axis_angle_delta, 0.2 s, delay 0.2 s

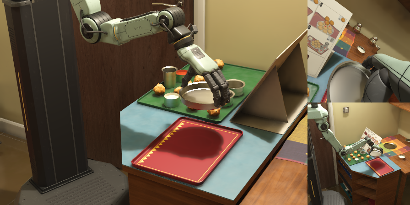R 694 167 152, 0 0 -100, 99 14 0, 115, tips 20 -30 139, 27 141 140, 6 140 141, -16 135 140. Camera 1797 -844 861, -72 53 -44, 60 80 -3

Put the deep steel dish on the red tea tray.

position: 3.0 -7.4 -1.1; rotation: 0.02 -0.20 -0.98 1.3; thumb: -0.2 1.3 0.5; index: -0.1 -2.1 0.7; middle: 0.0 -1.0 0.2; ring: 0.0 0.0 0.0
